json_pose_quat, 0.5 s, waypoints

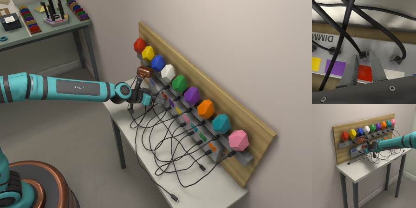R 856 200 901, 85 14 -51, -35 87 -35, 22. Camera 682 -624 1761, 13 68 -72, 98 -18 0
{"arm": {"position": [0.856, 0.200, 0.901], "rotation": [0.493, -0.247, 0.832, -0.061], "gripper": 0.022}}

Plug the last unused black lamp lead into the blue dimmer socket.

{"arm": {"position": [0.789, 0.185, 0.933], "rotation": [0.494, -0.261, 0.828, -0.043], "gripper": 0.025}}
